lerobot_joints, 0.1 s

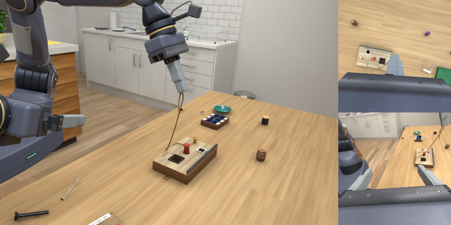R joints 7 31 5 86 44 84 68, 469 -75 1071, -19 91 -36, 98 18 -6, 110. L joints -50 51 -78 66 37 66 164, 630 160 1093, 43 0 -90, -1 -100 0, 0. Torso joints 469. Camera 860 -376 1268, -40 83 -38, 89 45 5
{"right_j1.pos": 7.0, "right_j2.pos": 30.5, "right_j3.pos": 5.3, "right_j4.pos": 86.4, "right_j5.pos": 44.3, "right_j6.pos": 83.6, "right_j7.pos": 68.5, "right_grip.pos": 100, "left_j1.pos": -50.4, "left_j2.pos": 51.2, "left_j3.pos": -77.6, "left_j4.pos": 65.7, "left_j5.pos": 37.4, "left_j6.pos": 66.3, "left_j7.pos": 163.7, "left_grip.pos": 0, "t1.pos": 469.3}

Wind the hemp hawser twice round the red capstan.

{"right_j1.pos": 7.0, "right_j2.pos": 30.5, "right_j3.pos": 5.3, "right_j4.pos": 86.4, "right_j5.pos": 44.2, "right_j6.pos": 83.7, "right_j7.pos": 68.5, "right_grip.pos": 100, "left_j1.pos": -39.1, "left_j2.pos": 55.0, "left_j3.pos": -74.0, "left_j4.pos": 53.0, "left_j5.pos": 39.9, "left_j6.pos": 67.7, "left_j7.pos": 165.4, "left_grip.pos": 0, "t1.pos": 469.2}
